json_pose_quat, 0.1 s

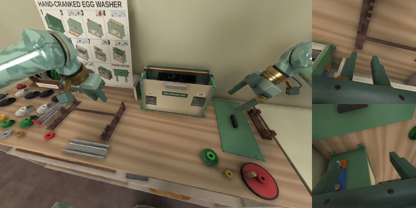R 585 -256 152, 1 42 -91, -100 4 0, 101. L 466 300 172, 28 0 -96, -1 100 0, 31. Base. Head 11 45. Camera 200 15 455, 69 13 -71, 19 -98 0
{"right": {"position": [0.585, -0.256, 0.152], "rotation": [0.156, -0.677, 0.704, 0.152], "gripper": 0.101}, "left": {"position": [0.466, 0.300, 0.172], "rotation": [0.141, -0.003, 0.990, -0.001], "gripper": 0.031}, "base": [0.000, 0.000, 0.000], "head": [0.190, 0.784]}

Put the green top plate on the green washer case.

{"right": {"position": [0.585, -0.289, 0.113], "rotation": [0.141, -0.677, 0.710, 0.135]}}
